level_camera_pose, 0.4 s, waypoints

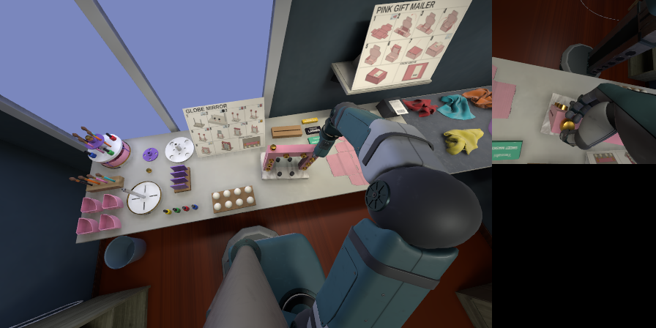R 325 630 353, 25 80 55, -33 60 -73, 21, tips 15 30 125, 24 64 126, 6 67 125. Base. Head 80 67. Camera 913, 0 92 39, 100 0 0
R581658338525580555467560427021t500500500i500500500m500500500 B500500500 E500500

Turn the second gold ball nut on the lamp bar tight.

R581658338529580553462560430001t501506498i499494498m500495498
